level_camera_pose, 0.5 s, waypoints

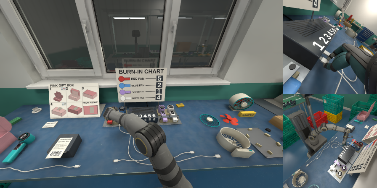R -70 561 473, 4 96 27, 100 -5 3, 5, tips 13 26 104, 13 50 105, 6 38 52. Base. Camera 618, 0 53 85, 100 0 0
R483640368504596527600495503005t500500500i500500500m500500500 B500500500

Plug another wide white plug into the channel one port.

R483640368504596527600495503000t502519493i504480491m500500501
